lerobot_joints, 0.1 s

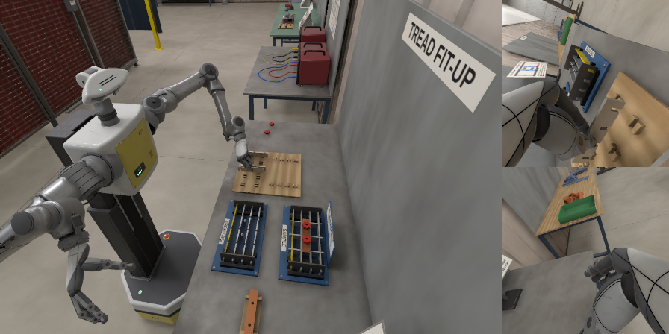R joints -46 74 78 140 -113 99 -39, 340 -531 315, 78 3 -62, -19 -94 -29, 104, tips 9 -10 133, 25 112 135, 7 113 135, -11 113 131. L joints 66 85 -103 125 2 -2 26, 540 237 73, 55 -8 -83, 2 100 -8, 0, tips 17 -44 134, 18 -58 136, 7 -47 73, -11 -44 64. Torso joints 747. Base. Camera 730 -753 959, -14 74 -66, 99 17 -3
{"right_j1.pos": -46.0, "right_j2.pos": 74.3, "right_j3.pos": 78.4, "right_j4.pos": 139.6, "right_j5.pos": -113.4, "right_j6.pos": 98.6, "right_j7.pos": -39.3, "right_grip.pos": 100, "right_thumb_x.pos": 8.8, "right_thumb_y.pos": -10.0, "right_thumb_z.pos": 133.1, "right_index_x.pos": 24.9, "right_index_y.pos": 112.2, "right_index_z.pos": 134.9, "right_middle_x.pos": 6.5, "right_middle_y.pos": 112.7, "right_middle_z.pos": 135.3, "right_ring_x.pos": -11.4, "right_ring_y.pos": 113.1, "right_ring_z.pos": 131.3, "left_j1.pos": 66.2, "left_j2.pos": 85.0, "left_j3.pos": -102.7, "left_j4.pos": 124.8, "left_j5.pos": 1.7, "left_j6.pos": -1.7, "left_j7.pos": 26.0, "left_grip.pos": 0, "left_thumb_x.pos": 17.4, "left_thumb_y.pos": -43.6, "left_thumb_z.pos": 134.0, "left_index_x.pos": 17.6, "left_index_y.pos": -57.9, "left_index_z.pos": 135.8, "left_middle_x.pos": 6.9, "left_middle_y.pos": -47.4, "left_middle_z.pos": 72.9, "left_ring_x.pos": -10.8, "left_ring_y.pos": -44.0, "left_ring_z.pos": 64.1, "t1.pos": 746.8, "forward.pos": 0.0, "left.pos": 0.0, "turn_left.pos": 0.0}

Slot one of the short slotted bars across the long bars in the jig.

{"right_j1.pos": -46.0, "right_j2.pos": 74.4, "right_j3.pos": 78.2, "right_j4.pos": 139.4, "right_j5.pos": -113.4, "right_j6.pos": 98.5, "right_j7.pos": -39.3, "right_grip.pos": 100, "right_thumb_x.pos": 8.8, "right_thumb_y.pos": -9.9, "right_thumb_z.pos": 133.1, "right_index_x.pos": 24.9, "right_index_y.pos": 112.2, "right_index_z.pos": 134.9, "right_middle_x.pos": 6.5, "right_middle_y.pos": 112.7, "right_middle_z.pos": 135.4, "right_ring_x.pos": -11.4, "right_ring_y.pos": 113.0, "right_ring_z.pos": 131.4, "left_j1.pos": 74.0, "left_j2.pos": 81.3, "left_j3.pos": -106.9, "left_j4.pos": 128.2, "left_j5.pos": 4.0, "left_j6.pos": -7.6, "left_j7.pos": 28.8, "left_grip.pos": 0, "left_thumb_x.pos": 21.5, "left_thumb_y.pos": -75.8, "left_thumb_z.pos": 118.7, "left_index_x.pos": 24.6, "left_index_y.pos": -24.3, "left_index_z.pos": 117.7, "left_middle_x.pos": 6.9, "left_middle_y.pos": -47.4, "left_middle_z.pos": 69.9, "left_ring_x.pos": -10.8, "left_ring_y.pos": -45.0, "left_ring_z.pos": 61.1, "t1.pos": 746.7, "forward.pos": 0.0, "left.pos": 0.0, "turn_left.pos": 0.0}
